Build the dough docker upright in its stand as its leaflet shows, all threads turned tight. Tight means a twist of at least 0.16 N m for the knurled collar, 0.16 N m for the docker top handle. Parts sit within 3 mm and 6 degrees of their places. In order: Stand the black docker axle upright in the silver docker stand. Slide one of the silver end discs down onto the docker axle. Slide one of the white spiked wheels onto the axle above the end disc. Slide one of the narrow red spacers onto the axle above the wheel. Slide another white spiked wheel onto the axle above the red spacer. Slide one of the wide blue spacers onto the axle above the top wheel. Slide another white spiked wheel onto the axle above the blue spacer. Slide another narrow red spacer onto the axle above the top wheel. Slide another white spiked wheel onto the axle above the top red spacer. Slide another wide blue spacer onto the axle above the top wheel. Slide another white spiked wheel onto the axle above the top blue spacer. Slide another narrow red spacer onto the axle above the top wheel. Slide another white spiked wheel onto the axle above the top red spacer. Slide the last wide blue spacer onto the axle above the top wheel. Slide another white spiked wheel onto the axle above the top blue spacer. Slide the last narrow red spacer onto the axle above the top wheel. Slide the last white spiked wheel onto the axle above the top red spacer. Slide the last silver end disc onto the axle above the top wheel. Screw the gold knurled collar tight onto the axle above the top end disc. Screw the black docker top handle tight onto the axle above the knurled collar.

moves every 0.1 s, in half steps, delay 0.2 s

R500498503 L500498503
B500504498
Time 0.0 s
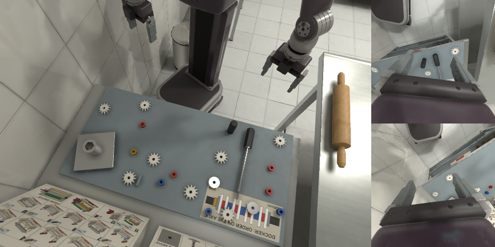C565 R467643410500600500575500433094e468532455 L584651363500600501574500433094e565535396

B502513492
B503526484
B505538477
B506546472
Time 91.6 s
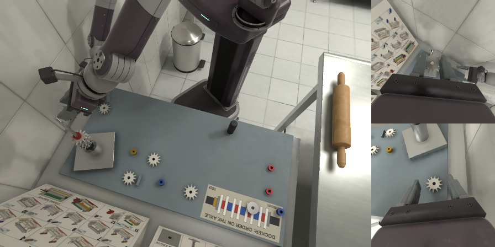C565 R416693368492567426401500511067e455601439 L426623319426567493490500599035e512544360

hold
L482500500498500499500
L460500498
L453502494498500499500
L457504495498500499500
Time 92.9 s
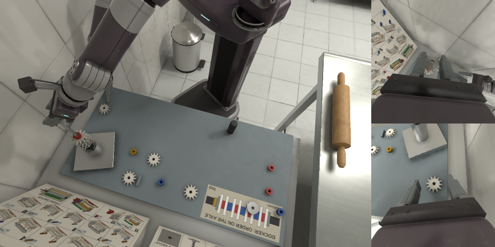C565 R416693368492567426401500511067e455601439 L414630317428569493490501600035e503554358

L503516503
L502514501
hold
hold
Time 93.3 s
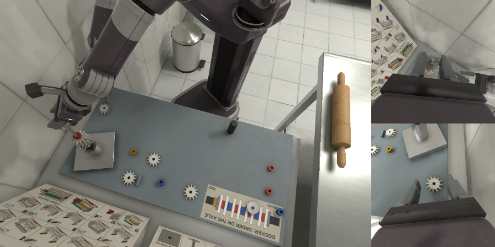C565 R417693368492567426401500511067e455601439 L414635317428569492490501600035e502557357

L503498503
hold
L503504503
L503534503
L502568501
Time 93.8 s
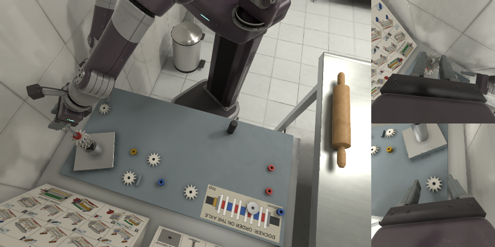C565 R417693368492567426401500511067e455601439 L414636317427568492490501600035e502558357

L500582500
L503582500
L504568501
L503548503499500502532
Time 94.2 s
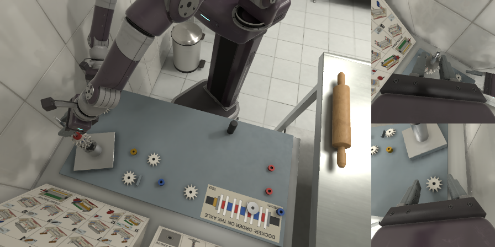C565 R416693368492567426401500511067e455601439 L414653317428569493491500600035e500570355

L503526503
hold
hold
L506498502
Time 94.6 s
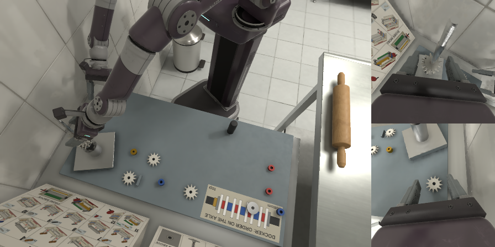C565 R416693368492567426401500511067e456601439 L414660317427568493491501600067e499576354

L532490506
L562482508
L586480507500498500500
L601484502500496500472
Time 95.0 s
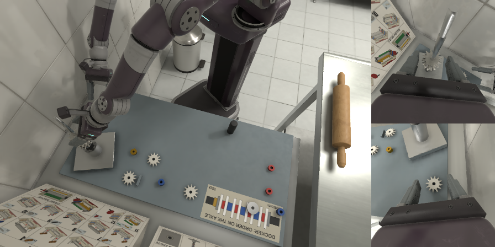C565 R416693368492567426401500511067e455601439 L423657318427568492490501600067e503572355

L605496487500490500500
L603510475500486500500
L602518466501484498500
L604520465501482498500
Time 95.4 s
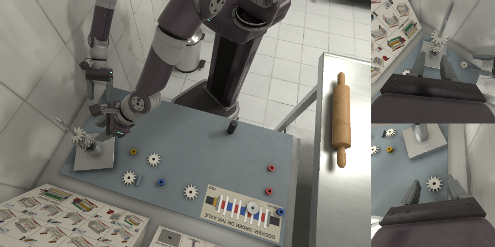C565 R417693368492567426401500511067e455601439 L443657315428568487483501599039e516565356

L604520465500480500500
L604518465500480500500
L602518463500482500500
L605520463500482500500
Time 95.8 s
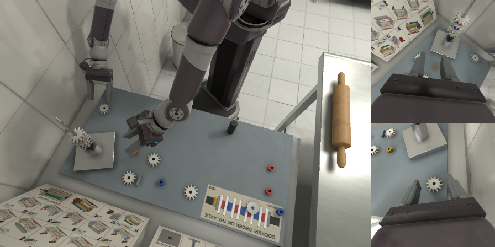C565 R417693368492567426401500511067e455601439 L465661307430568477470501595039e528565353

L605520463500480500500
L602520463498480499500
R500498503 L604520465498480499500
L604518465500480500500
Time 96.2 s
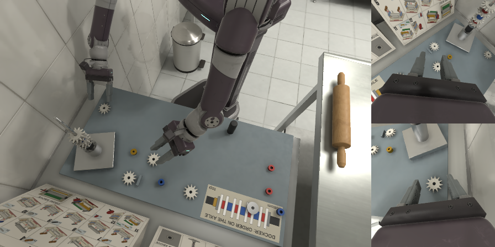C565 R417693368492567426401500511067e455601439 L490667297434567466455501589039e539567350

L605518463500480500500
L604518465500482500500
L604518465498482499500
L604518465498480499500
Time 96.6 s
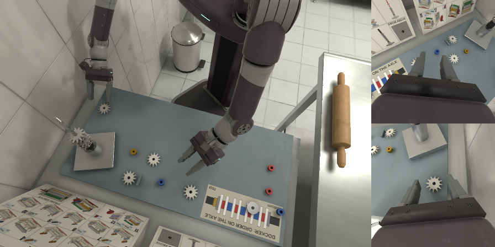C565 R417693368492567426401500511067e455601439 L510671290438567459444500583039e551571346

L605518463500480500500
L604518465501480498500
L606518464500480497500
L605518466498480499500
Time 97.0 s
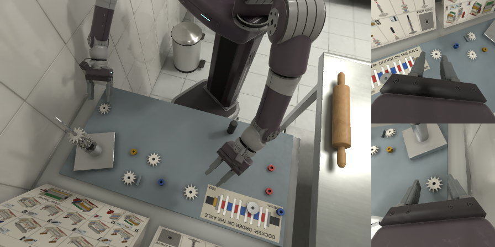C565 R417693368492567426401500511067e455601439 L533675282445567451433500574039e563575343

L605518466498480499500
L605518466500480500500e553526484
L606516464500480500500e553526484
L605516466498480499500e552526489
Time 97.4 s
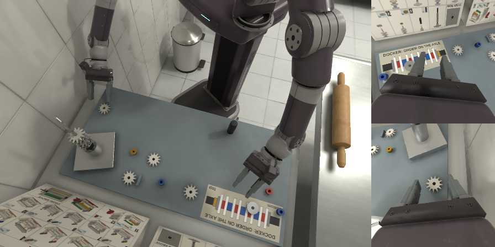C565 R417693368492567426401500511067e455601439 L556680274452567443423500564039e575581340

L607516467498480499500
L604518467500480500500
L597520469500480500500
L586526473498482499500
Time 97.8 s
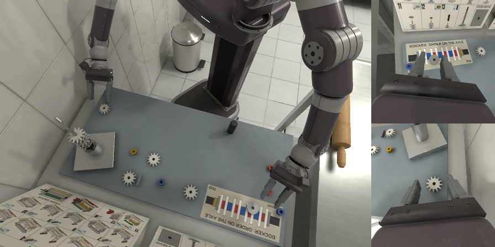C565 R417693368492567426401500511067e455601439 L578684266460567437415499553039e586588338

L554530483
L524532494500494497500
L508520499
L503508503
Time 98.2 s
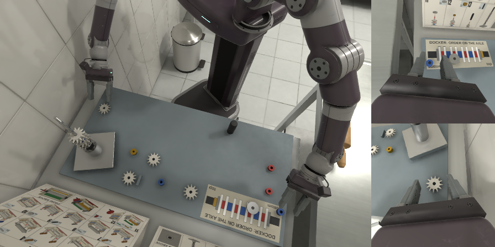C565 R417693368492567426401500511067e455601439 L590691261466567434411500546039e591597337

hold
hold
hold
L495514493
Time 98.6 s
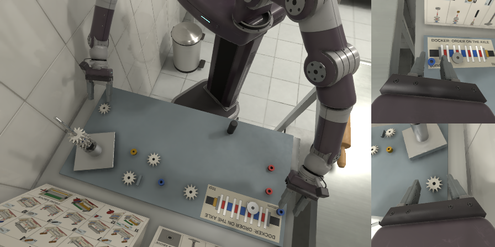C565 R417693368492567426401500511067e455601439 L591693262467567434411500545039e591599337

L492530485
L492532488
L495528493
L498520499
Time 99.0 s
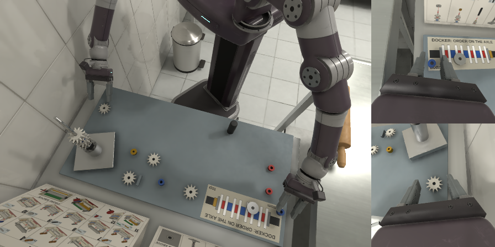C565 R417693368492567426401500511067e455601439 L589698259466567434411500545039e590605336

L500514503
L500512503
L500512503
L500508503
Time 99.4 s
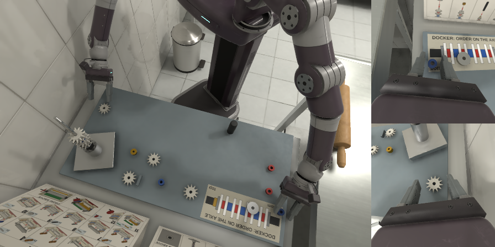C565 R417693368492567426401500511067e455601439 L589703258467567434411500545039e590610336

L500506503
hold
hold
L500496503499500502480
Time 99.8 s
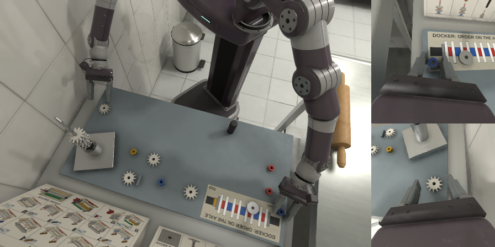C565 R417693368492567426401500511067e455601439 L589705258467567434411500545039e589612336

hold
L500498503500500500500
hold
L500492503
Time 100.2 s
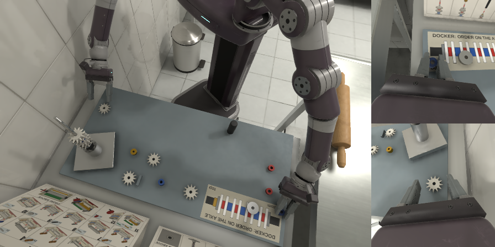C565 R417693368492567426401500511067e455601439 L589705258466567434411500545022e590612337

L499470502
L493446505500502500500
L470434514500506500500
L443430520500510500500
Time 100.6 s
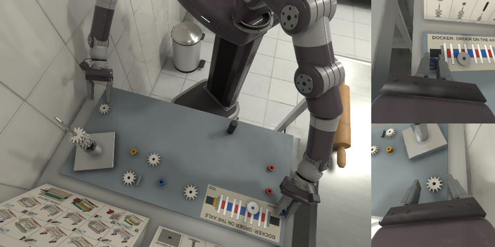C565 R417693368492567426401500511067e455601439 L589699259466567434411500546022e590606336

L421440528500514500500
L408452534500518500500
L404456536502518501500
L402456535500518503500
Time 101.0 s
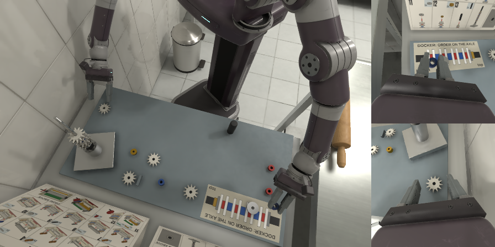C565 R416693368492567426401500511067e455601439 L573686264461567437415501553022e582590337

L401456536500520503500
L402456538502520501500
L404456536500518500500
L404456536499518502500
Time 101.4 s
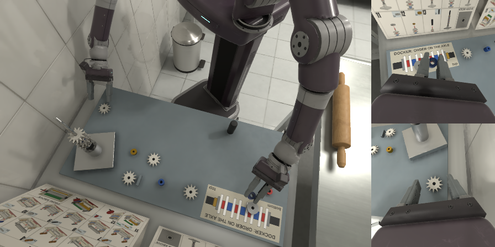C565 R417693368492567426401500511067e455601439 L549676273452567444424501565022e572578339

L402456538500518503500
L402456538502520501500
L404458536502520501500
L402456538500518503500
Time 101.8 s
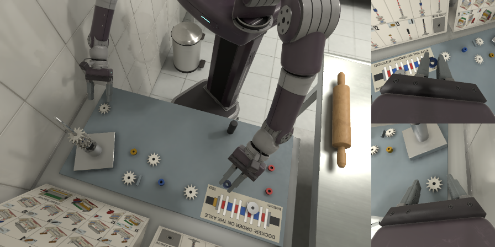C565 R417693368492567426401500511067e455601439 L531668280446567449432501573022e561568343

L402454538499518502500
L402454538500518500500
L404456539502518501500
L405456538500518503500
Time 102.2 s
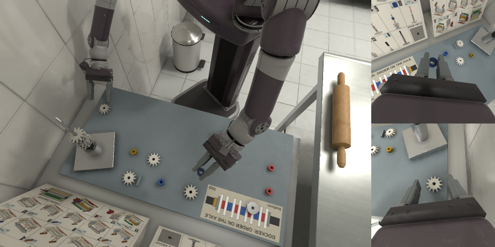C565 R417693368492567426401500511067e455601439 L507658288440568458443501582022e550560348

L405456538500518503500
L405456538502518501500
L404454539500520500500
L404454539499520502500
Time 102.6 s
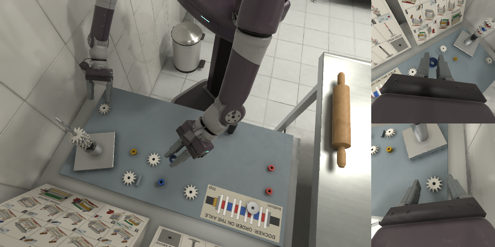C565 R417693368492567426401500511067e455601439 L489650295435567465453500588022e541554352

L404454539500518503500
L407456539502518501500
L405456538500518500500
L405456538499518502500
